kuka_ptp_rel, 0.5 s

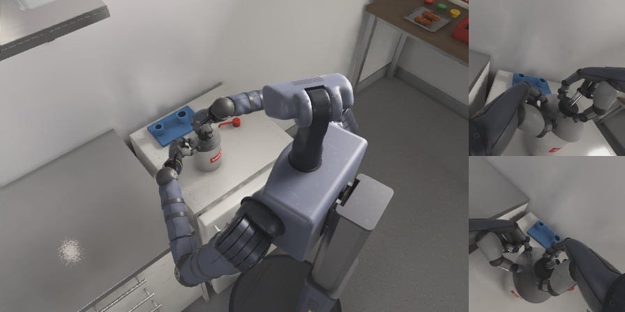R joints 54 38 -61 119 32 -96 73, 518 -139 177, 0 2 -100, 99 -16 0, 43, tips 14 19 124, 24 77 125, 6 77 125, -10 41 58, -22 40 53. L joints 25 13 -36 93 60 -44 37, 530 -91 150, -19 -88 -44, -98 22 -2, 12, tips 20 -26 124, 18 -61 123, 6 -44 72, -10 -41 64, -21 -39 58. Torso joints 789. Base. Camera -149 509 1220, 39 -48 -79, -80 -60 -3

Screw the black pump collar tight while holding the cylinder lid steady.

R: PTP_REL {A1 3.84, A2 11.37, A3 -2.05, A4 -7.46, A5 33.56, A6 33.66, A7 -59.23}
R: GRIP(49.1)
R: SET_thumb({thumb_x -0.3, thumb_y -2.2, thumb_z 0.0})
R: SET_index({index_x -0.1, index_y 1.1, index_z -0.1})
R: SET_middle({middle_x 0.0, middle_y 1.1, middle_z -0.1})
R: SET_ring({ring_x 0.1, ring_y -0.1, ring_z 1.9})
R: SET_little({little_x 0.9, little_y -1.0, little_z 5.1})
L: PTP_REL {A1 -0.05, A2 0.03, A3 -0.01, A4 -0.28, A5 0.32, A6 0.20, A7 -0.40}
L: GRIP(19.9)
SET_torso({t1 1.6})
